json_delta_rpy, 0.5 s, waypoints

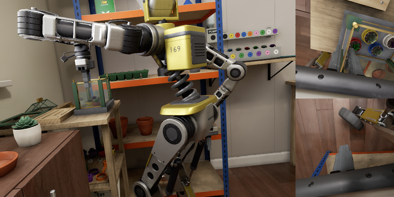R -24 -270 528, -9 11 -99, 64 77 3, 0. L 344 218 968, 0 0 -100, 64 -77 0, 16. Base. Camera -469 763 1033, 63 -76 -17, -77 -62 -10

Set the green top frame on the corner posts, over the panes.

{"right": {"position": {"x": -0.1, "y": 0.0, "z": 0.0}}, "left": {"position": {"x": 10.6, "y": 17.7, "z": 59.9}, "rotation": {"roll": 0.0, "pitch": -0.1, "yaw": 0.0}, "grip": 0.19}}
